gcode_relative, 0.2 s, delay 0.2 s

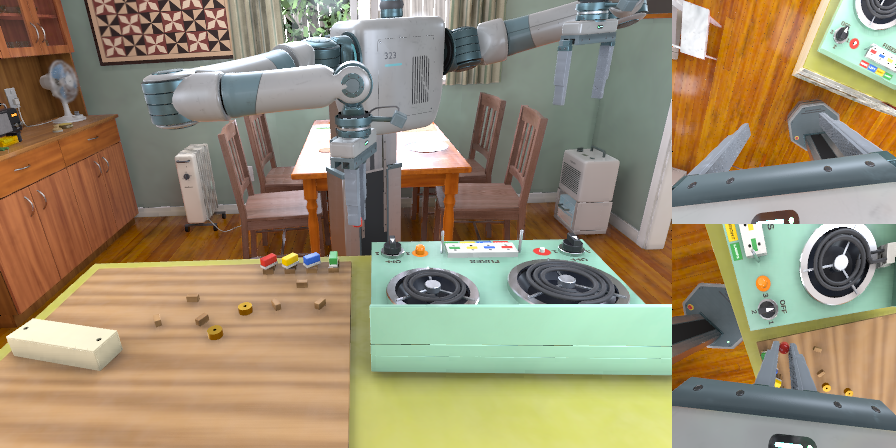R 446 -351 160, 0 0 -100, 64 -77 0, 19. L 460 262 329, 0 0 -100, 0 -100 0, 128. Base. Camera 1165 -752 507, -82 40 -40, 46 89 -5

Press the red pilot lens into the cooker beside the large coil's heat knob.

T1 G91 G1 X22.6 Y41.7 Z-0.1 A-0.1 B0.0 C-1.0 S0.1
T2 G91 G1 X0.0 Y0.4 Z-0.1
